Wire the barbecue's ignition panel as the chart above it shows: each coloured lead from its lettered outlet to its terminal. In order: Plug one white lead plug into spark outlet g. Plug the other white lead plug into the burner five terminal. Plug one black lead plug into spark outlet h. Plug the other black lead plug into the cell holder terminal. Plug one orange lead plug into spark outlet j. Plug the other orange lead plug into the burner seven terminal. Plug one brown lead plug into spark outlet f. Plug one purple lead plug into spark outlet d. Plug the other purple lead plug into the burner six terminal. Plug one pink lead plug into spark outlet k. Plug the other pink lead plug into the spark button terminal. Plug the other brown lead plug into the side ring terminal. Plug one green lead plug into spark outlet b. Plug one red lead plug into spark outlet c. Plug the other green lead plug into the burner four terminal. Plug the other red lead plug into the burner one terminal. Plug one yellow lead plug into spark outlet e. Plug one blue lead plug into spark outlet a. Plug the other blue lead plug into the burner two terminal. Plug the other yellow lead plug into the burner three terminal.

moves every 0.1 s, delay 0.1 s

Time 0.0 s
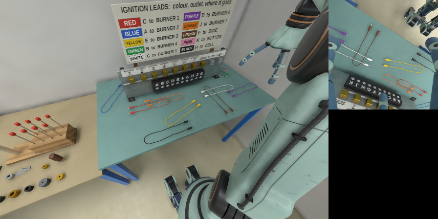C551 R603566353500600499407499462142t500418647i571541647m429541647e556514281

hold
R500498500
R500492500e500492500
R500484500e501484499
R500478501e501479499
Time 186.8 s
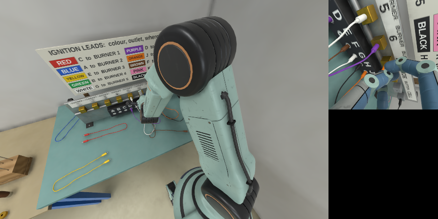C551 R465628373474542587561438548014t500514640i514506621m486505622e511524293

Ri501503487m498504490
Rt500493502i503502497m498502497
Ri502502498m499501498
R504498495
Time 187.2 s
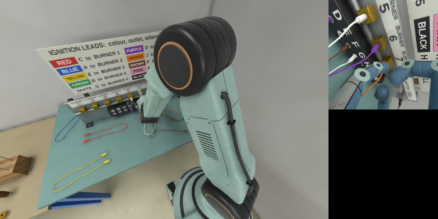C551 R465628373474542587561438548009t500501646i516509609m484509609e511524293

R511493486
R522490482499498495500
R534492485499495487500
R541496492500492481500
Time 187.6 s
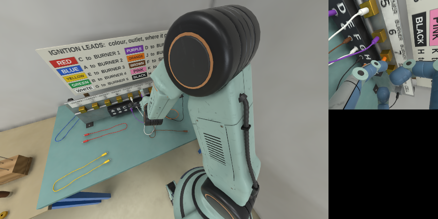C551 R474625367474545586554433551009t500500646i516510609m483510608e518518288

R540500499500490477500
R538503505499489475500
R536505508499489475500
R536506510499489475500
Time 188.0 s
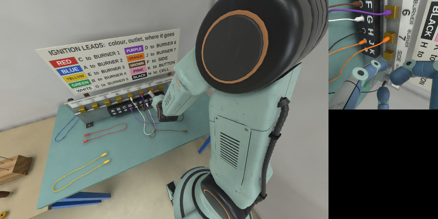C551 R491626368478554581518420558009t500500646i516510609m483510608e527515285

R535506512499489476500
R535507514499489476500
R534508515498488476500
R534508516497487476500
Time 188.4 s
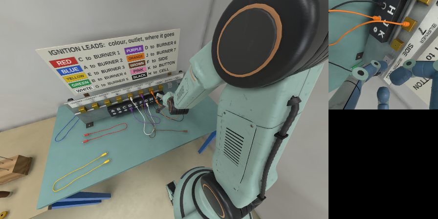C551 R507630374484562577478422559009t500500646i516510609m483510608e532514286

R533508517497487477500
R533509517497487478500
R533510518497486478500
R532510519497485478500
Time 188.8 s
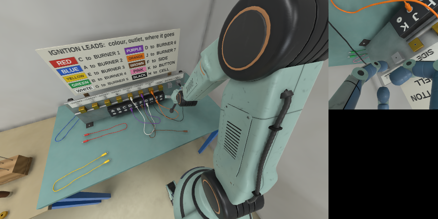C551 R521634381491570571442438553009t500500646i516510609m483510608e536516291

R531510519496484478500
R530510520496484479500
R530511521496484480500
R529511521495483480500
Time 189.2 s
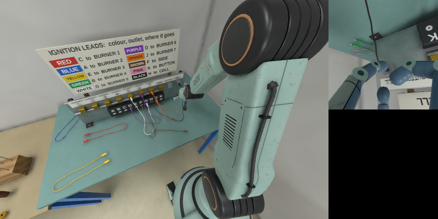C551 R534639390496576565415464538009t500500646i516510609m483510608e539519299

R529510522495483480500
R528510522495483481500
R528511523495482482500
R528512524495481482500
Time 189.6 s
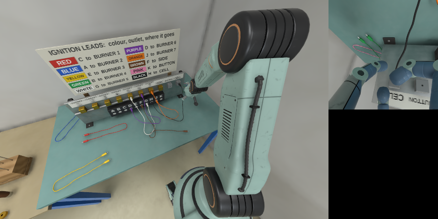C551 R546644399502581559401492514009t500500646i516510609m483510608e543525308

R527512525495481481500
R526512527495481482500
R525512528495481483500
R525512529494480483500
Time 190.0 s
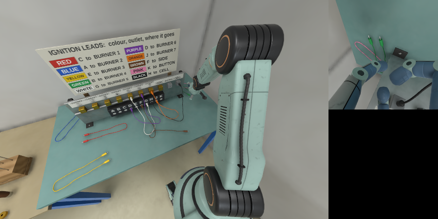C551 R557650410508584553403519485009t500500646i516510609m483510608e546533317

R523512530494480483500
R521514532495480483500
R519516534496480483500
R517517537497480483500
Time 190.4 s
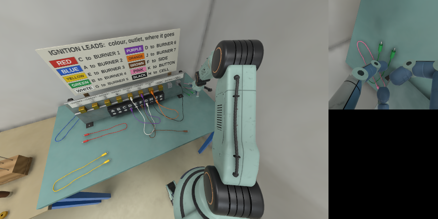C551 R566656424514586549420539455009t500500646i516510609m483510608e550545328

R515518542497480482500
R511520546499482483500
R505521550502485486500
R499521551505489491500
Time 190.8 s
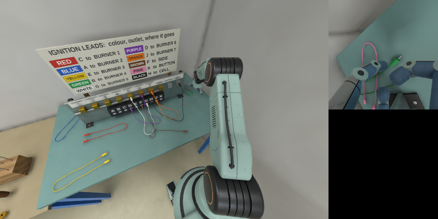C551 R572665443520583551446553435009t500500646i516510609m483510608e551564339

R494521550508494495500
R491518543510497498500
R491513532509498500500
R493506519507499500500
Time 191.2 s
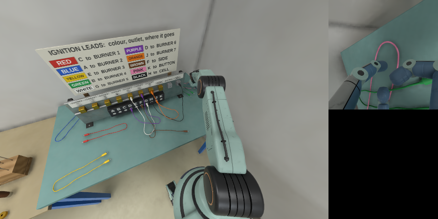C551 R569673461520577561453562437009t500500646i516510609m483510608e551586345

R496503509
R498500503
hold
hold
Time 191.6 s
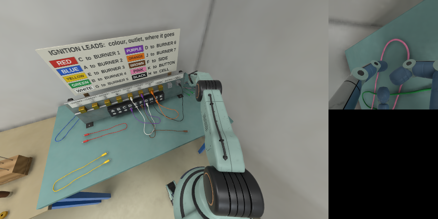C551 R568673464520575563453564439009t500500646i516510609m483510608e550589345

hold
R501507501499500500500
R502513501
R502515501
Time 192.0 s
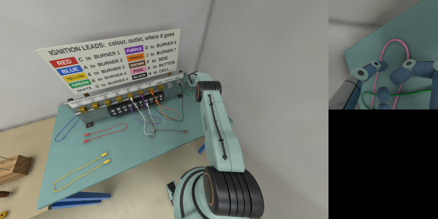C551 R568676464520575563453563439009t500500646i516510609m483510608e550592346

R501511500
R500508500500499500500
R499506500
R500504500
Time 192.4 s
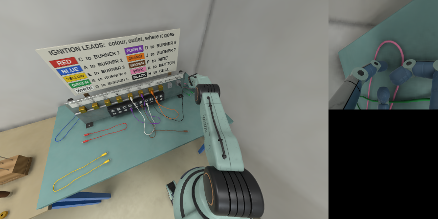C551 R568680464520575563453563438009t500500646i516510609m483510608e551596346

hold
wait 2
R500501500
R500502500
R500504500
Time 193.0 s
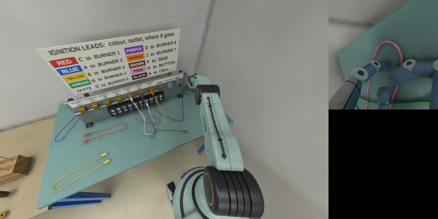C551 R568681464519575563453563438009t500500646i516510609m483510608e551596346

R500505500
R501505498499501500500
R505506494497503500500
R511506488494505499500t500501500
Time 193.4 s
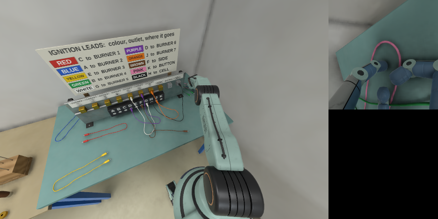C551 R569682464520576562453563438010t500498647i516510609m483510608e551597346

R516505481491507499500
R518505478490507498500t500504499
R518505476490505496500t500506498
R518504475490504495500t500507497
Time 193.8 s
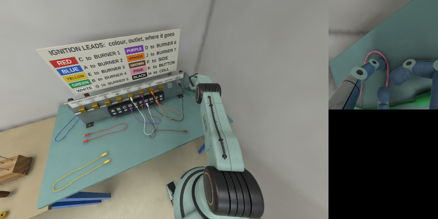C551 R575682456527581552449558436012t500495649i516510609m483510608e552591346

R517503475490503494500t500508496
R517502475490502493500t500508496
R516501475491500493500t500507496
R514500475491500493500
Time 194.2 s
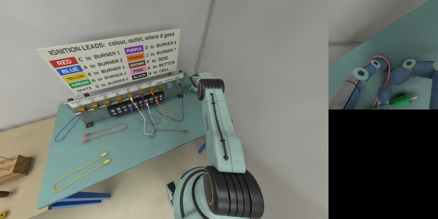C551 R582681446536584541453554430009t500500647i516510609m483510608e552584345

R513500474491501494500
R512499475492502495500
R512497475493503495500
R510497476495505496500t500499500
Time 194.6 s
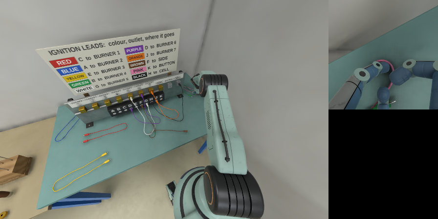C551 R587681435543585531456550425012t500504645i516510609m483510608e552578343

R510498475496507497500t500497501
R511502473496509498500t500496502
R511504473497511499500
R511505473498512499500
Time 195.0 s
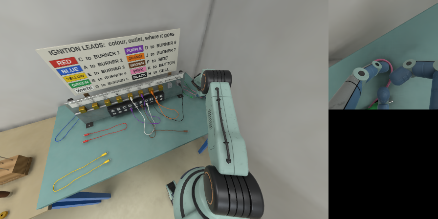C551 R592680423549584521450547428010t500501646i516510609m483510608e553573342

R511504472498513499500
R511504472499514500500
R510501475499514500500
R508500481499512500500
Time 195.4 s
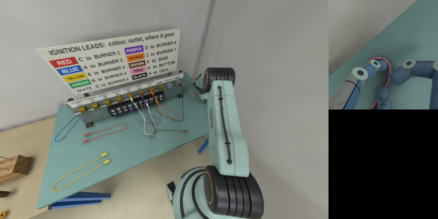C551 R596681412553584511437547438010t500499647i516510609m483510608e554569341

R504499491
Rt500501500
hold
hold
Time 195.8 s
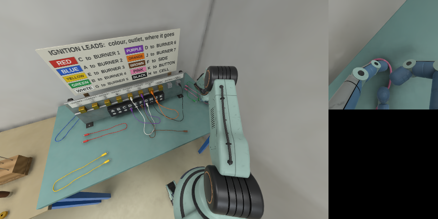C551 R598680408554584506432547443009t500500647i516510609m483510608e554569340

hold
hold
hold
R501501497500501500500
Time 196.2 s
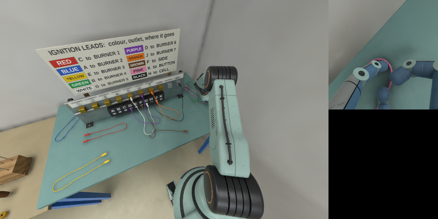C551 R598681408554584505432547443009t500500647i516510609m483510608e554569340

R505502487500507500500
R509504476500512500500
R509505472500514500500
R509505471499515500500
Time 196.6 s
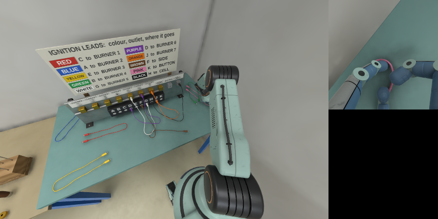C551 R600681401554584500426547452010t500499647i516510609m483510608e556567339

R508505470499515501500
R506505470499515501500
R505505469499516501500t500502499
R504505470499516500500
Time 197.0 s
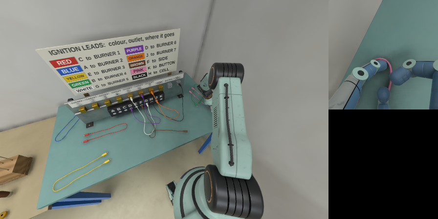C551 R602681389553584489417547469010t500498647i516510609m483510608e558563338

R502505470498515500500
R500505469498515501500t500503499
R499505470499516501500
R498505469499516501500t500503498
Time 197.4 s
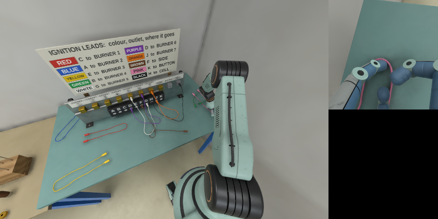C551 R603681377549584477413547488010t500499647i516510609m483510608e559561336

R496505469499515501500t500503498
R496504470499515501500
R495504470498515501500t500503499
R495504472498514501500
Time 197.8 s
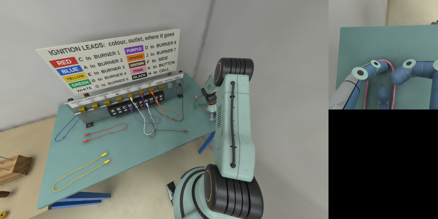C551 R601680365542584467412547507010t500501646i516510609m483510608e560557334

R495504477499511500500t500502500
R496504483499508500500t500501501
R498504489t500500501
R500504494499502501500t500499501
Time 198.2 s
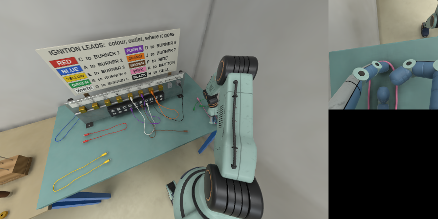C551 R599680357538584461414547519011t500502645i516510609m483510608e561556333

R500505497
Rt500498502
Rt500498502
Rt500497502
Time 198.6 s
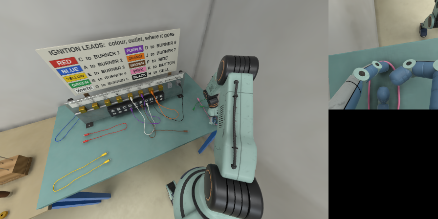C551 R598680356537584460414547520011t500502646i516510609m483510608e561556333

hold
hold
Rt500497502
Rt500496502
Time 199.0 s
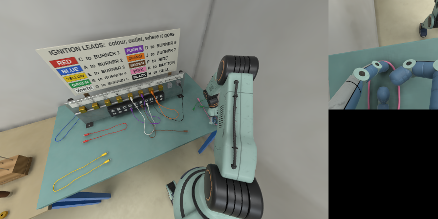C551 R598680356537584460414547520010t500502646i516510609m483510608e561556333

hold
hold
Rt500496503
hold
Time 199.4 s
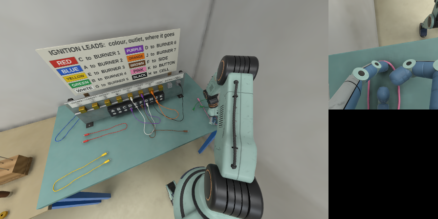C551 R598680356537584460414547520010t500501646i516510609m483510608e561556333

Rt500495503
hold
hold
Rt500495503
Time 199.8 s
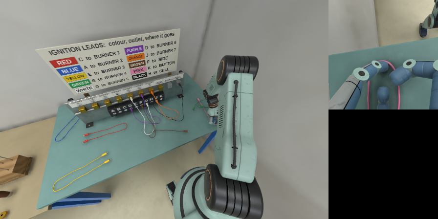C551 R598680356537584460414547520010t500501646i516510609m483510608e561556333

hold
hold
Rt500494504
hold
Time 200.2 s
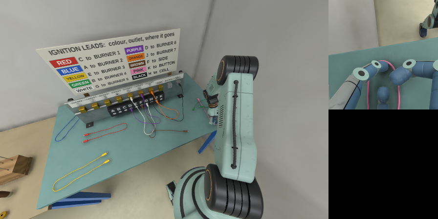C551 R598680356537584460414547520010t500501646i516510609m483510608e561556333

R502504497
R502497497500500500500
R502489498501500500500
R501475499t500501499
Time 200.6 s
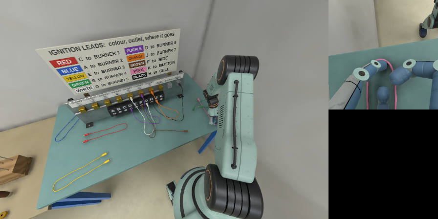C551 R598679356537584461414547520012t500496650i516510609m483510608e561553332

R500464499t500504497
R500458499
R500458499
R500472500
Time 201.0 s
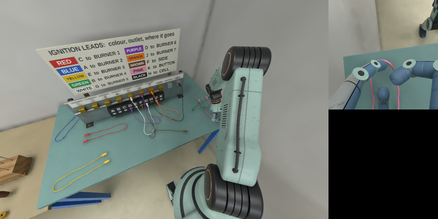C551 R599663356537585462414547521009t500500647i516510609m483510608e559542324

R500490500
hold
hold
hold
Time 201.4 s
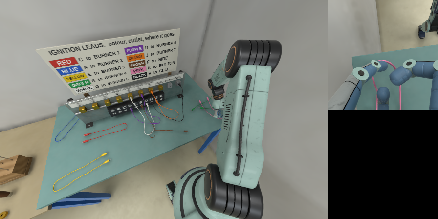C551 R599658355537585461414547521009t500500647i516510609m483510608e559541323

hold
Rt500490504i503501509m498501510
Rt500471508i515508529m485509529
Rt500441506i538522538m462522538
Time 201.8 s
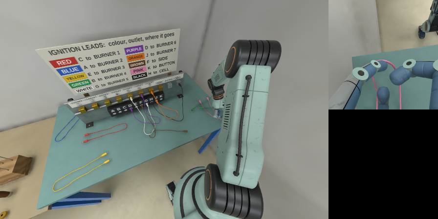C551 R599658356537584461414547521015t500494649i518510614m482510614e559541323

Rt500435498i546526527m454526527
Ri539523510m461522510
Rm479512500
Rt500488495i509505498m491505498
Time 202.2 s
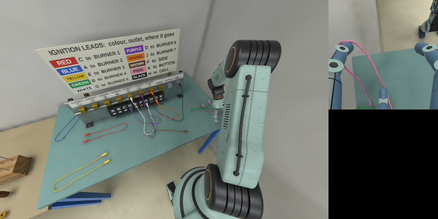C551 R599659356537584461414547521134t500427650i566538648m434538648e559541323

Rm497502499
Rt500494498
Rt500498499
hold
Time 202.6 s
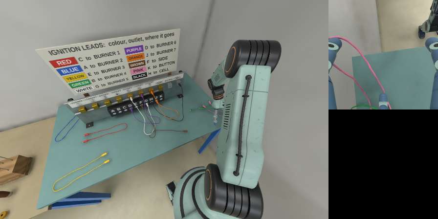C551 R599659356537584461414547520142t500418647i571541646m429541646e559541323

hold
hold
R498507502505500506500
R495513505509501512500
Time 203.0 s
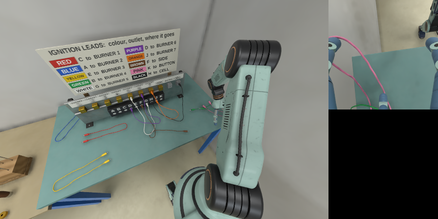C551 R598659356536585462414546521142t500418646i571541646m429541646e559540323

R495514507511501514500
R495513509512501514500
R495510511512501514500
R495508512511502514500
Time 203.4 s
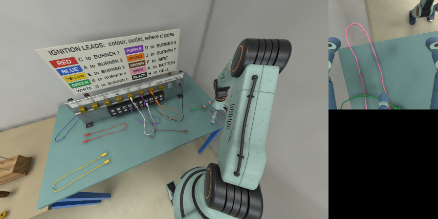C551 R595665360517596476407523528142t500418646i571541646m429541646e564539321

R495506513511502514500
R495503514511501514500
R496500514512501514500
R497498514511501513500
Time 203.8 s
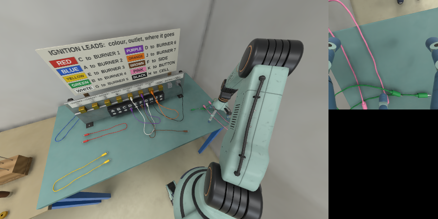C551 R593667366496600492405499532142t500418646i571541646m429541646e569539319

R496498515507501508500
R494499516
R492497517
R493494516
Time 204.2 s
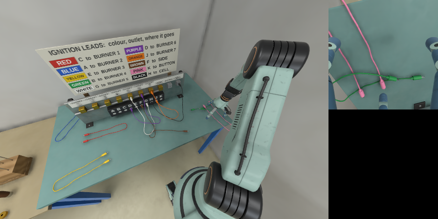C551 R590667373487599500406488533142t500418646i571541646m429541646e570540320

R496495509
hold
hold
R500500500
